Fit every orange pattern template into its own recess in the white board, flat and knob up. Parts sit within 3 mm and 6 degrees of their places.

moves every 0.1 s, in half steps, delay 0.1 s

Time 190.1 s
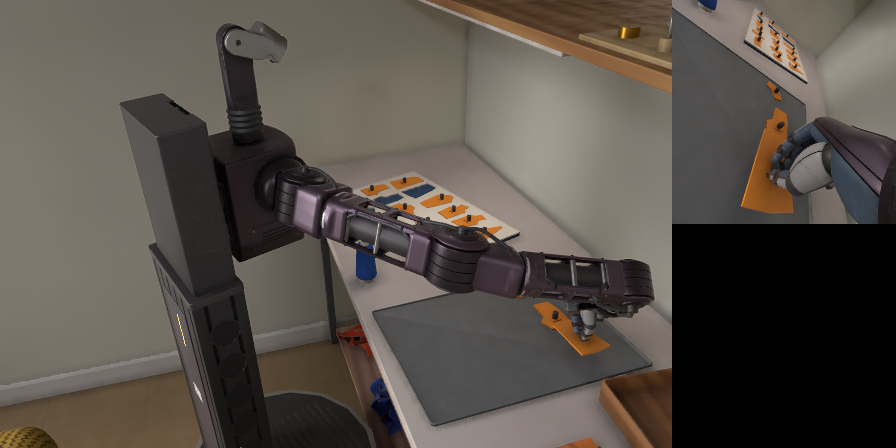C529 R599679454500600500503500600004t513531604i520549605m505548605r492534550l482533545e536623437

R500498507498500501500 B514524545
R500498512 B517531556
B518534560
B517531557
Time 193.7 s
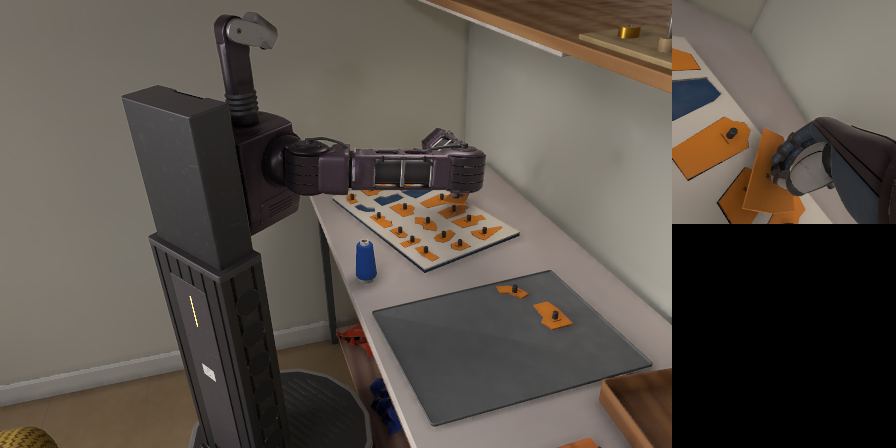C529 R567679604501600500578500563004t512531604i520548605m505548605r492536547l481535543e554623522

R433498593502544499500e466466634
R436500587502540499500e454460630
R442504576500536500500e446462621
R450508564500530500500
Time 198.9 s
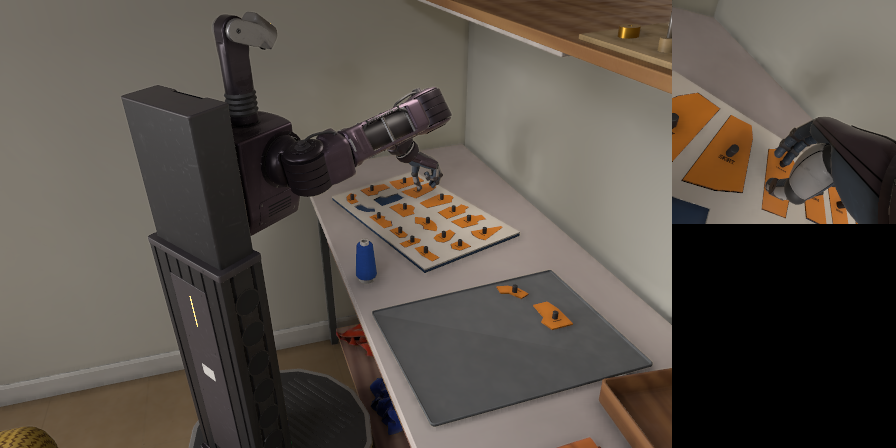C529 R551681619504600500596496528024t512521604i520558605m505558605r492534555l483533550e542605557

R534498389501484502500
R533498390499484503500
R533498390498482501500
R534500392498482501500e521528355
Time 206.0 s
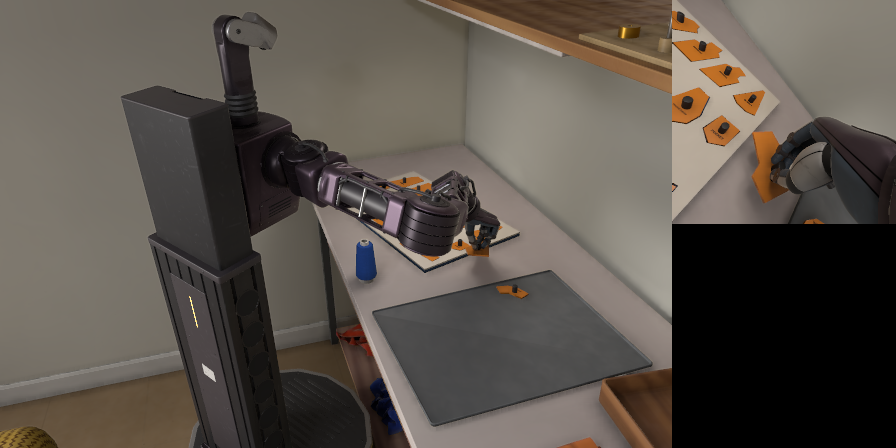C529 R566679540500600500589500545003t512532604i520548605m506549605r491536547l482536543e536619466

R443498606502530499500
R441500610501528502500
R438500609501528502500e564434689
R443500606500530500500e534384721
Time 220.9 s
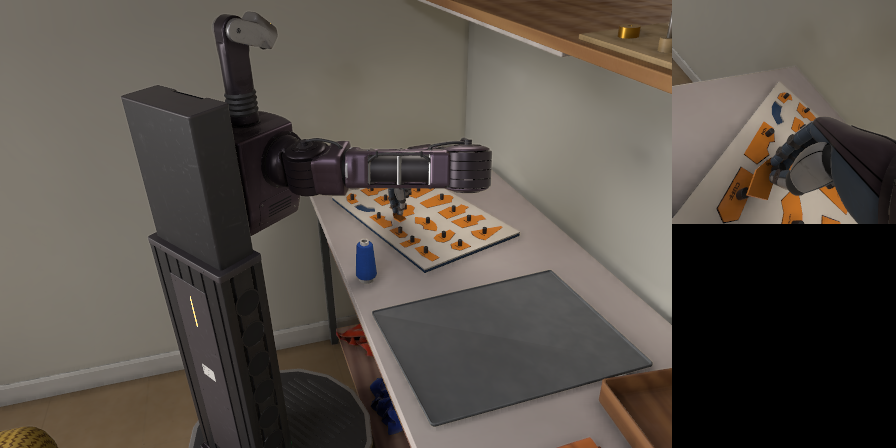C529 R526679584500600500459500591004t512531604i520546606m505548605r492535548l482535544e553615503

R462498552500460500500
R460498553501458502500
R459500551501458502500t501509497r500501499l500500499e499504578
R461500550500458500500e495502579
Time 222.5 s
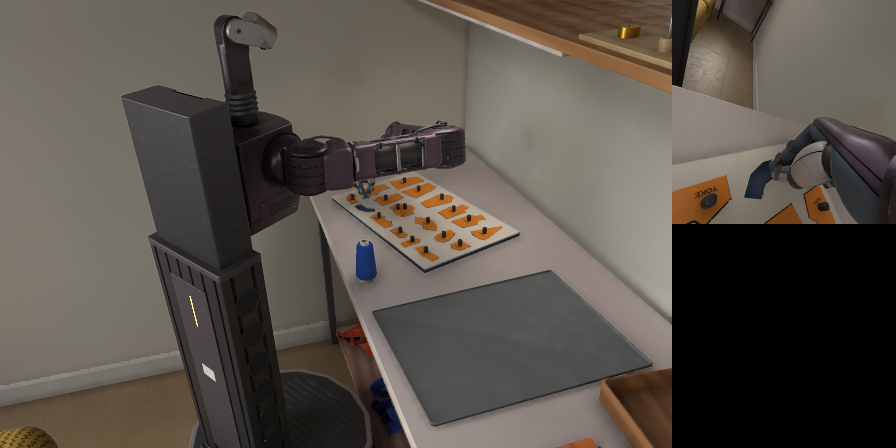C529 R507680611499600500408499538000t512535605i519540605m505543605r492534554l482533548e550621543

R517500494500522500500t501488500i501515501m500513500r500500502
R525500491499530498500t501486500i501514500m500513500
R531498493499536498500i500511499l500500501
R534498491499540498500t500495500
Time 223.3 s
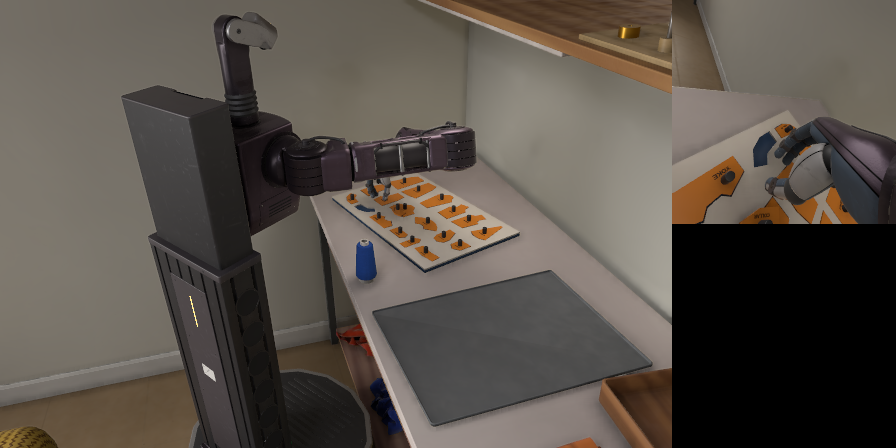C529 R518680608499600500430499571024t513521604i520558605m505557605r492534555l482533550e553617532

R532500492499540498500
R531500493500538500500
R526500493500532500500
R522500493499526498500
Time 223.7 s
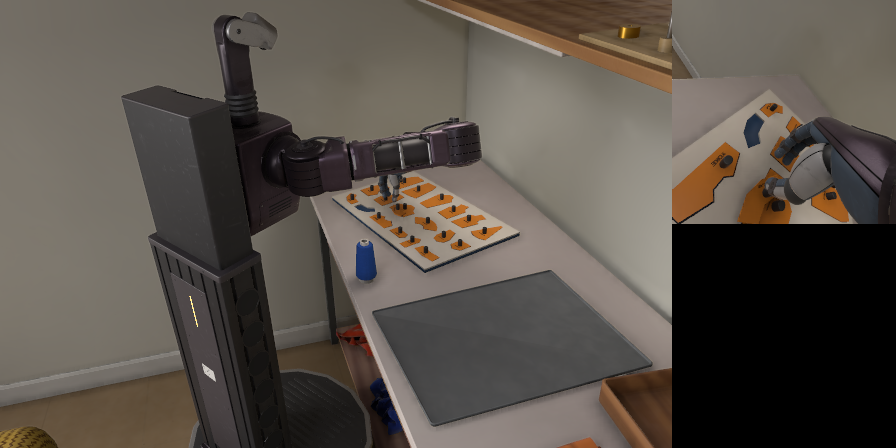C529 R525680606499600500452500588024t513521604i520558605m505557605r492534555l482533550e554613527

R514500496499518498500
R508500497499510498500
R502500499500506500500
R500500500
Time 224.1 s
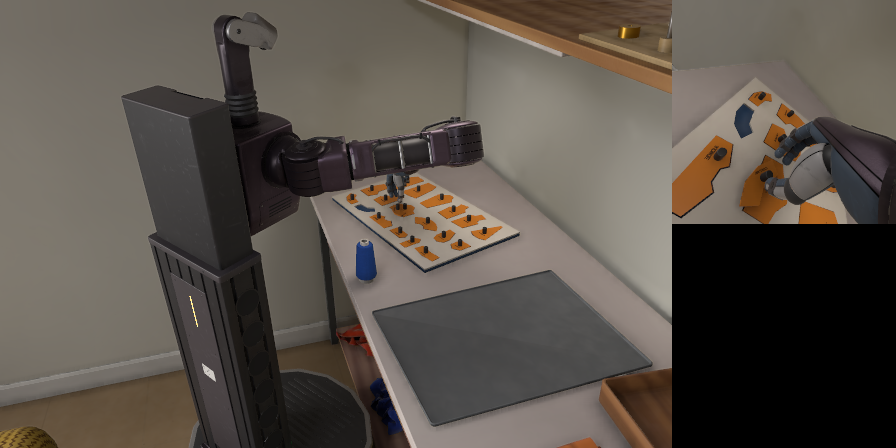C529 R528680605500600500465500594024t513521604i520558605m505557605r492534555l482533550e554612525

hold
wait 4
R496498498
hold
hold
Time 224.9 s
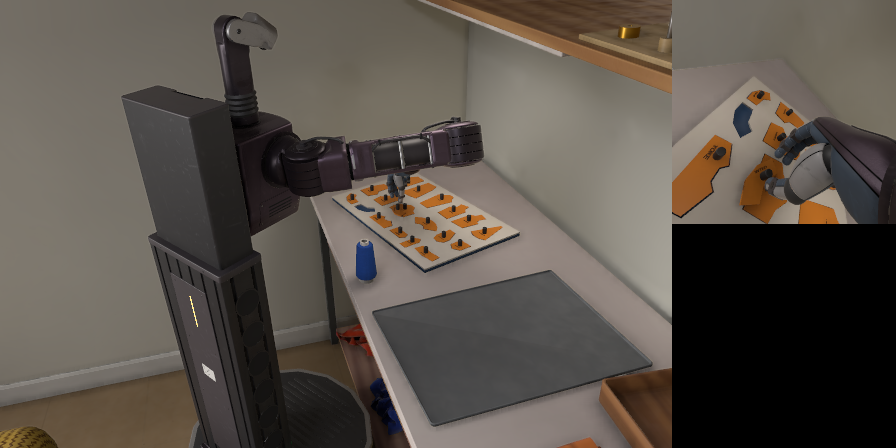C529 R529680605500600500466500594024t513521604i520558605m505557605r492534555l482533550e554612525

hold
R498506501
R498514501502500499500
R497520502e500504507
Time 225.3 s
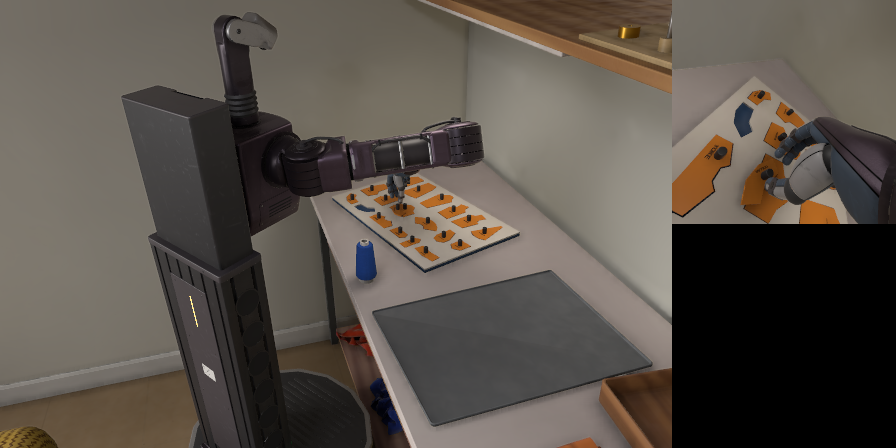C529 R529681605500600500466500594024t513521604i520558605m505557605r492534555l482533550e554612525

R497522502
R498522501
R498522501t500505500i500495500m500495500
R498514501
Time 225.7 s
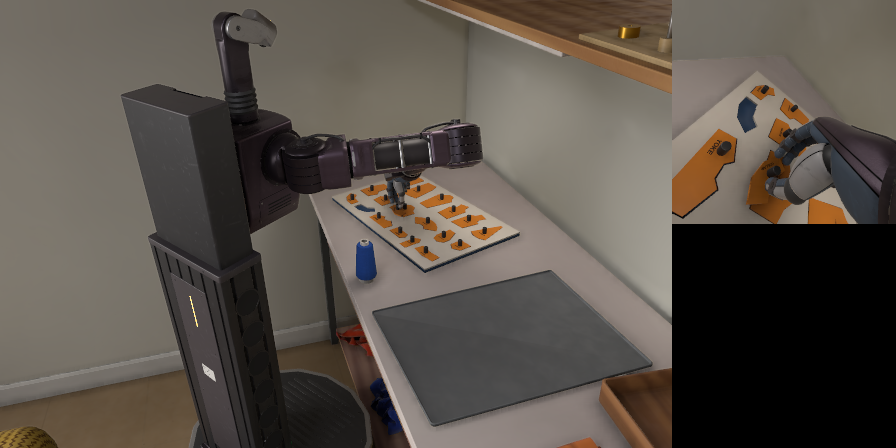C529 R529685605500600500466500594024t513521604i520558605m505557605r492534555l482533550e554614526

R497508499t500505500i500495500
Rt500504500i500494500m500495500
Rt500504500i500495500m500495500
R498500501t500504500i500494500
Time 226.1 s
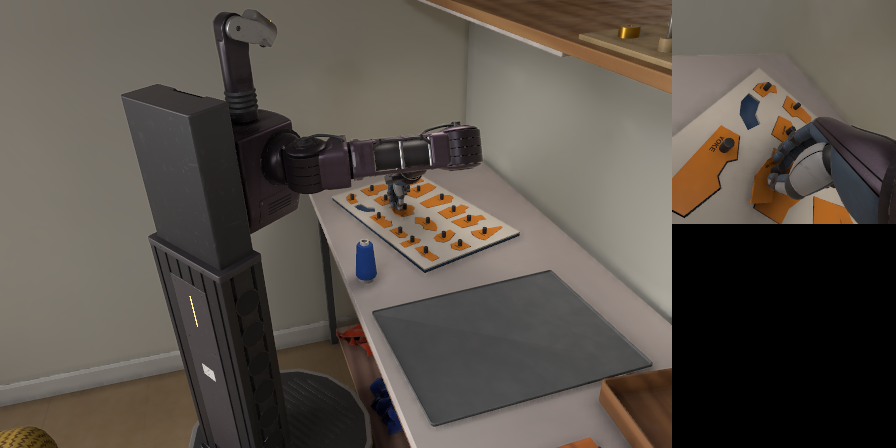C529 R529687605500600500466500594011t513527604i520551606m505551605r492534555l482533550e554615526

Rt500504500i500494500m500495500
Ri500494500m500495500
Rt500502499i500498499m500499499
Rt500507497i499498498m500498498r500500499
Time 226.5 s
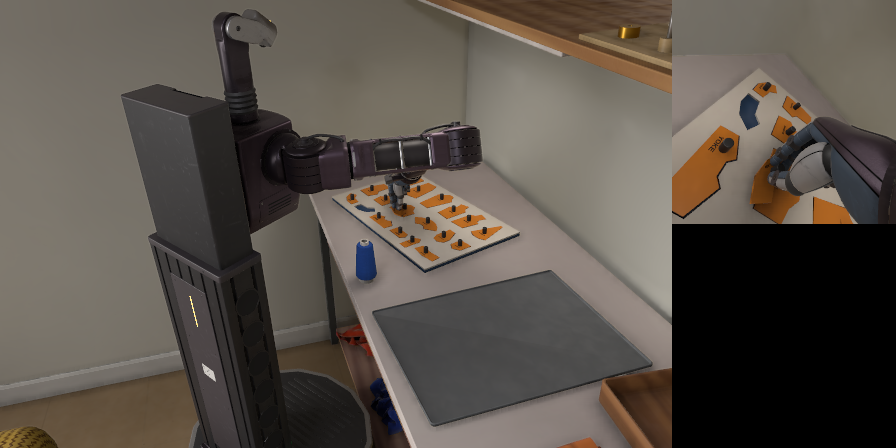C529 R529687606500600500466500594005t513528605i520546606m505547606r492534555l482533550e554615526

R497498499t501511496i499497498m500498498r500500497l501500498
R497488499
R497476499t501508498m499496499
R496462500500496500500i499495498m499495498r500500498l501500498
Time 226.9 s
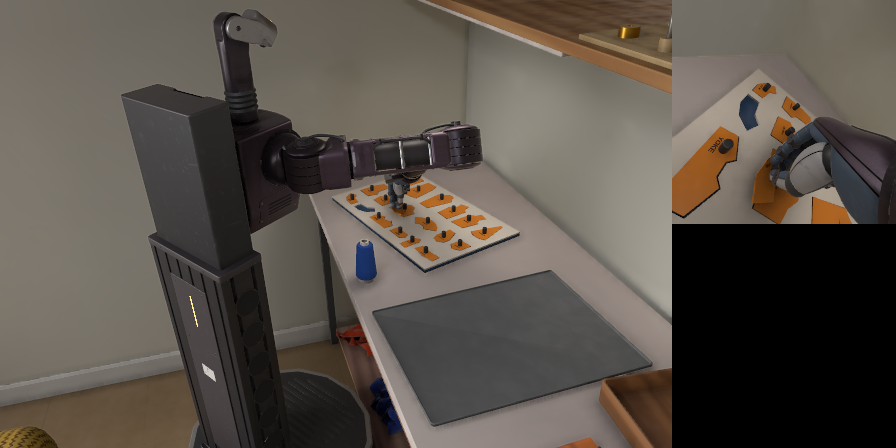C529 R529686605500600500466500594004t513531604i520546606m506548605r492534553l482533548e554615526

R492454503500494500500r500500498
R483464506500486500500r500500498l500500498
R475482509500480500500
R464498511500470500500t500508497m500497498r500500498l500500498
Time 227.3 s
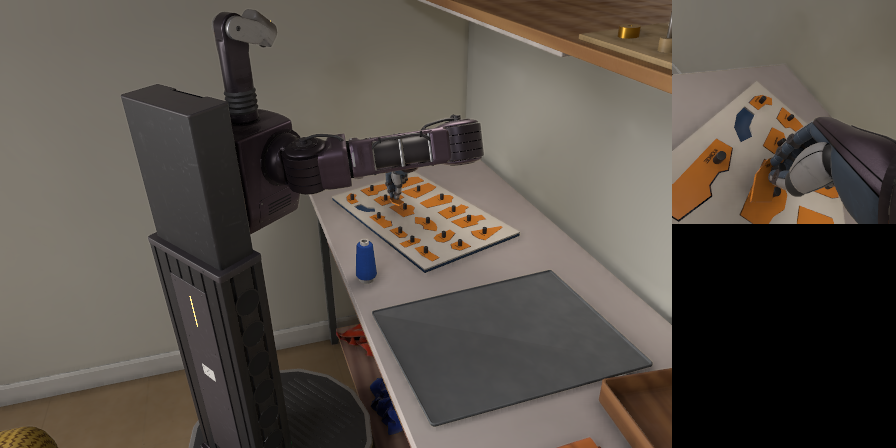C529 R526679606500600500458500591003t513530604i520545605m505547605r492533551l482533546e554611526

R457500515500464500500
R453500515500460500500
R451498516500460500500r500501498l500501499
R450500515500458500500
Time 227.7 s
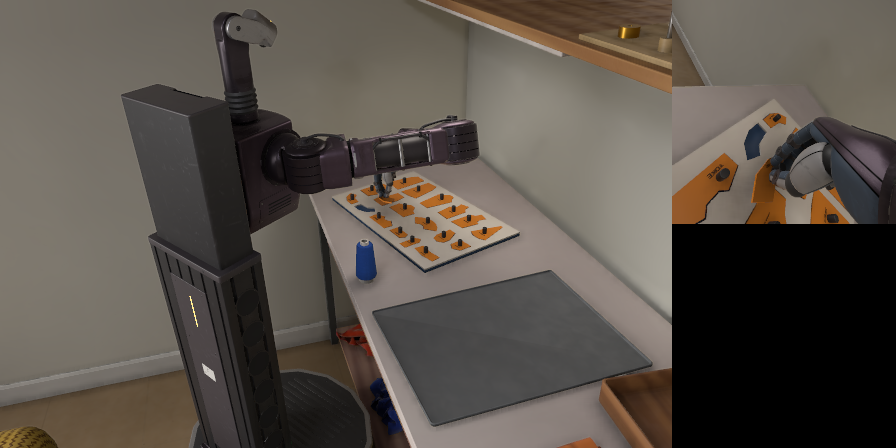C529 R519679609500600500439500579003t513531604i520545605m505548605r492533549l482533544e553613531

R453500515500458500500
R455502514500460500500
R459504514501466502500e488512541
R464510511503470501500t501508498m500496499r499501499l500501499e490512532
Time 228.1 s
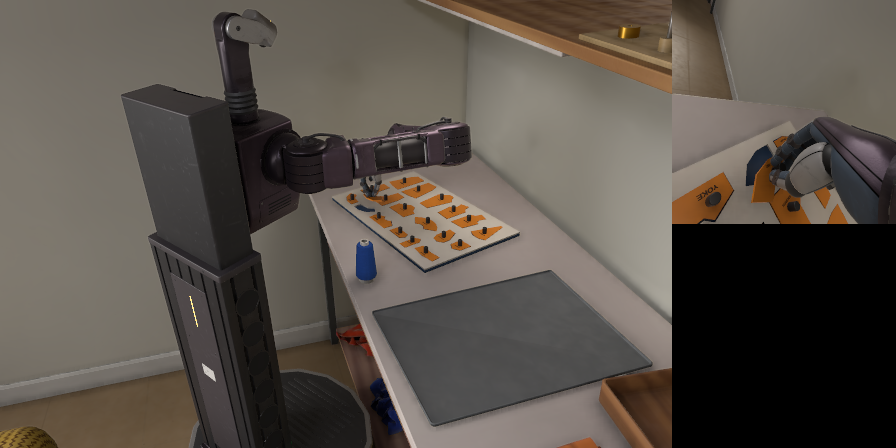C529 R510679612500600500420500560003t513531604i520545605m505548605r492534548l482534544e551617539

R472516508502478499500
R480518505500484500500
R486516504500490500500
R492510503
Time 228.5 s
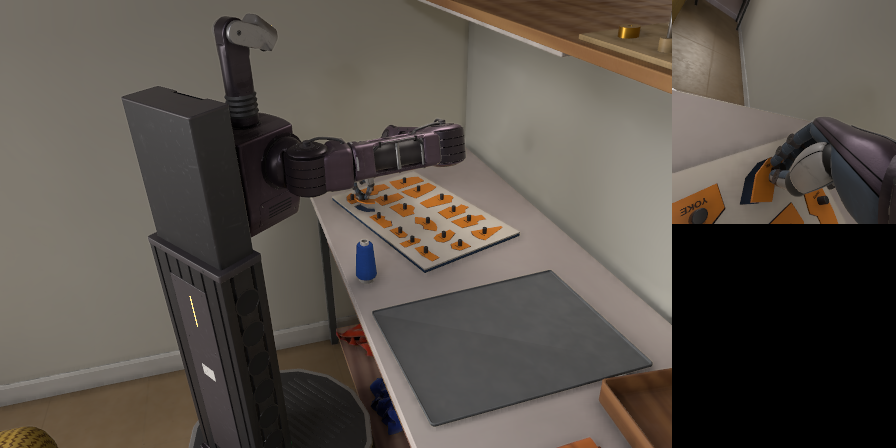C529 R505682613499600501412499547003t513530604i520546605m505548605r491535547l482535543e549620544

hold
hold
hold
R499510498502500499500
R500520496503498501500
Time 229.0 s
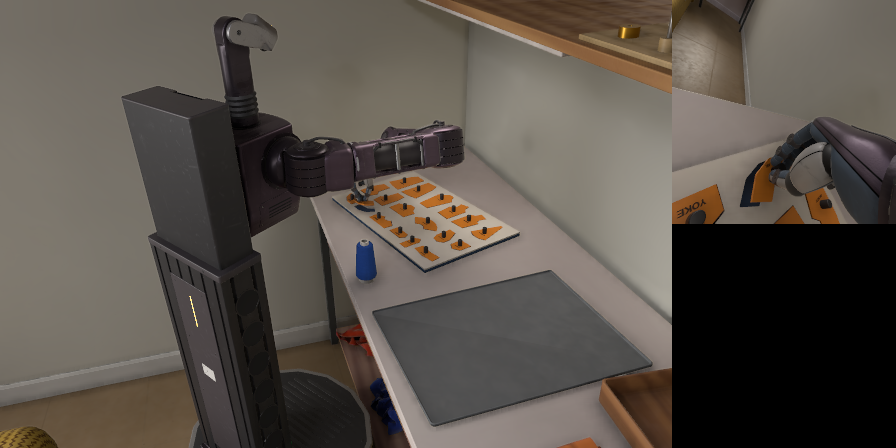C529 R505683613499600501411499546003t513530604i520546605m505548605r491535547l482535543e549621545

R500522496503498501500
R499516498
R498512501
R498510501
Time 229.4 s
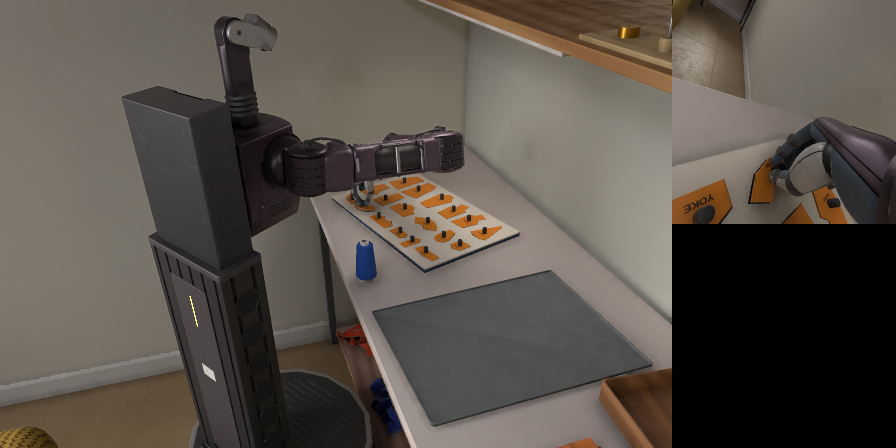C529 R505687613499600503411498546003t513530604i520546605m505548605r491535547l482535543e549624544

R497508499
hold
R497500499
hold
hold
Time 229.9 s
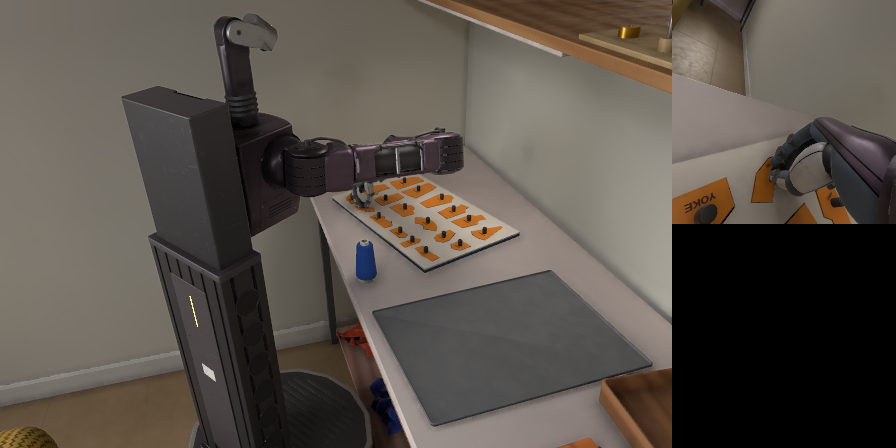C529 R505688613499600503411498546004t513530604i520546606m505548605r491535547l482535543e549625545

Rt500504499i499498500m500498499
Rt499500500i500499500m500499500
Rt500498500i500502500m500502500
Rt500496500i500504499m500504500
Rt500491500i500512500m500510500r500500501l500500501
Ri500511500m500510500r500499505l501498502
Rt500495500i500508500m500506500r500499504l500499504
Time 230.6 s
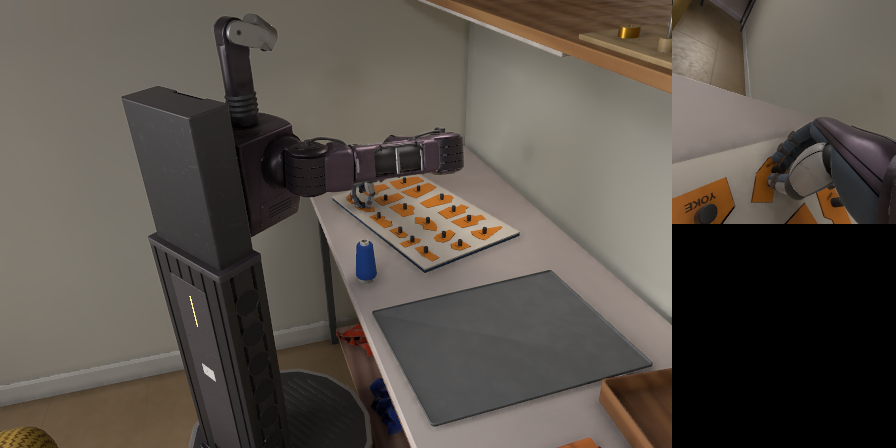C529 R505689613499600503411498546016t513524605i520553605m505554605r491535548l482535543e549625545

Ri500502500l500499503
Rr500500502
Rl500500501
Rr500500502l501500501
Rl501500501
R497498499r500500502l501500501
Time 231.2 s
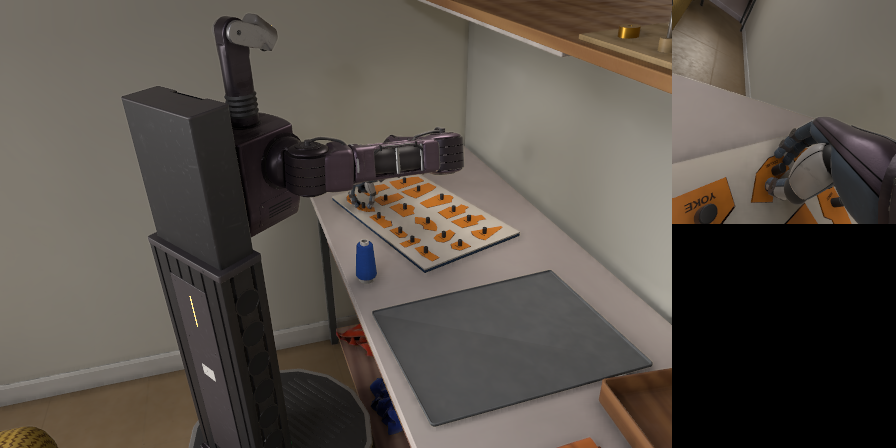C529 R505689613499600503411498546024t513521604i520557605m505558605r491534553l482533547e549625545

R497496499l500500501
R498494501r500500502l500500501
R498492501l500500501
R498480501t500492500i500508500m500508500l500500501
R497462499l500500501
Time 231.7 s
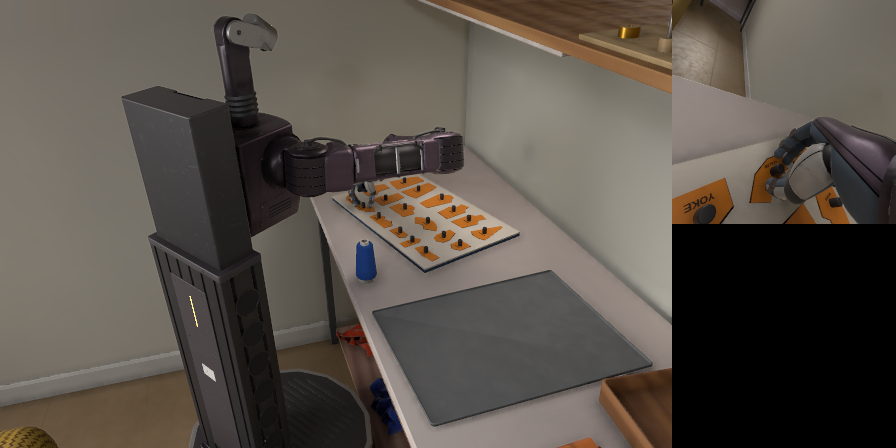C529 R505688613499600503411498546024t513521604i520557605m505558605r491534555l482533549e549624545

R496440493t500489500i500511500m500510500
R494422483t500490500i500509500m500509500e511448479
R490414469t500493500
R484416456
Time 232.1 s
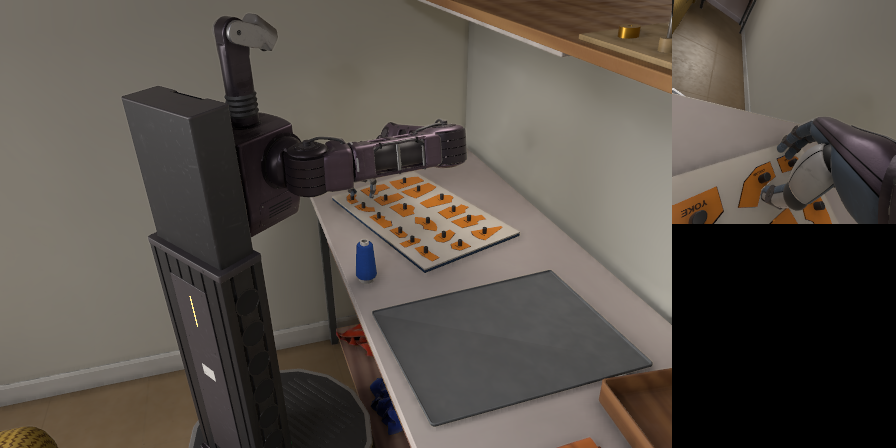C529 R505677612499600503411498546045t513511605i520568605m505568605r491534555l482533550e550618542

R484432451
R484452456
R488474470
R493488485
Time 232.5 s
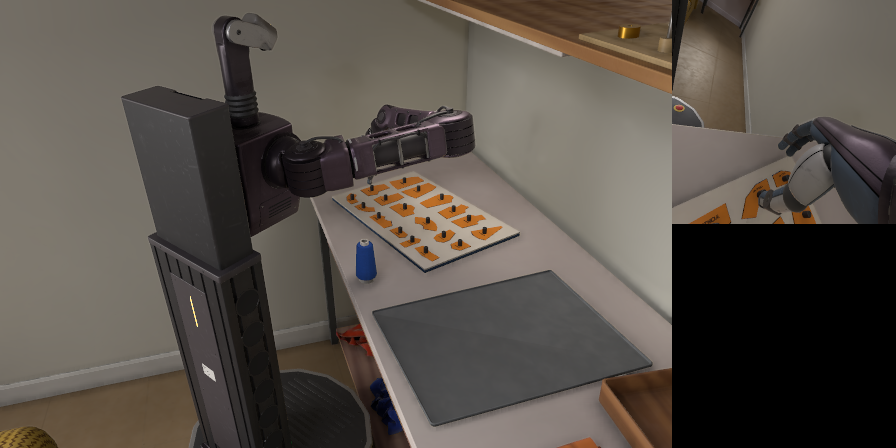C529 R502664603499600503411498546052t513507605i520572605m505572605r491534555l482533550e552610534

hold
hold
hold
hold
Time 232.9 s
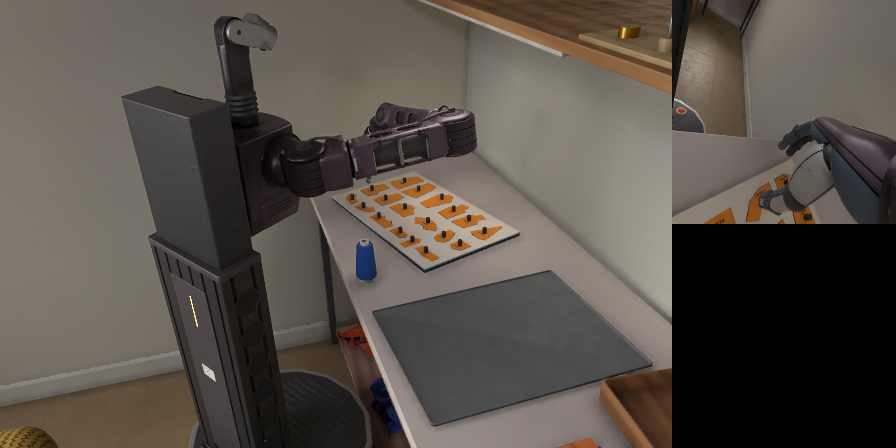C529 R502662601499600503411498546052t513507605i520572605m505572605r491534555l482533550e553609533

hold
hold
hold
hold
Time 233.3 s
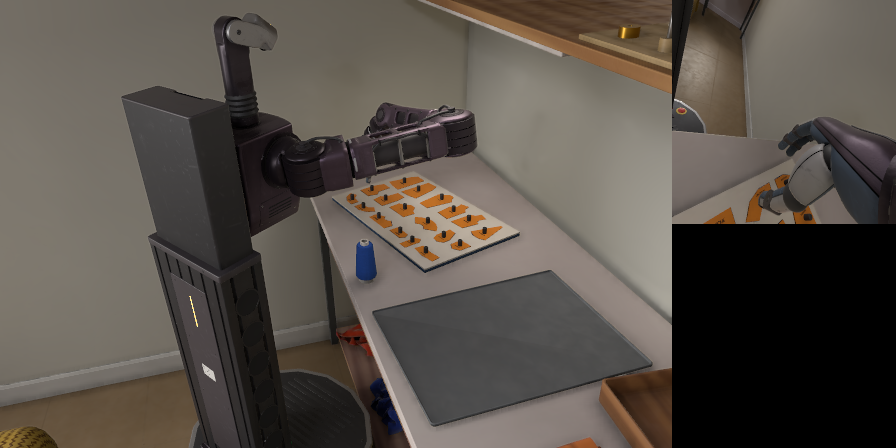C529 R502662601499600503411498546052t513507605i520572605m505572605r491534555l482533550e552609533

hold
hold
hold
hold
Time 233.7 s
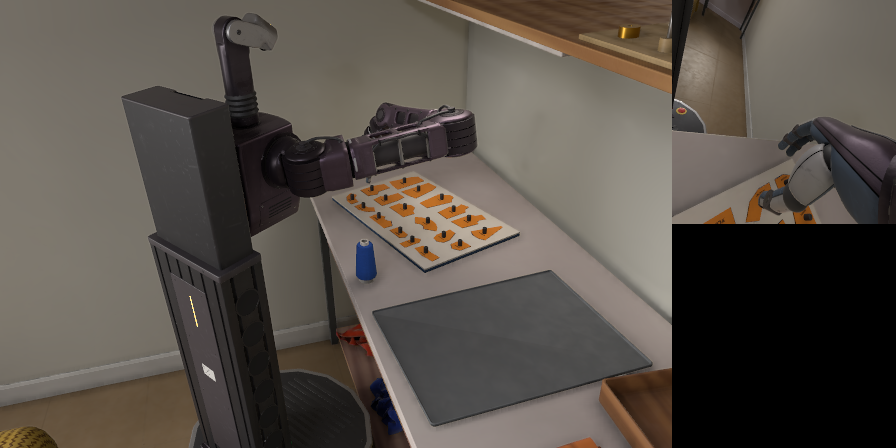C529 R502662601499600503411498546052t513507605i520572605m505572605r491534555l482533550e552609533

done
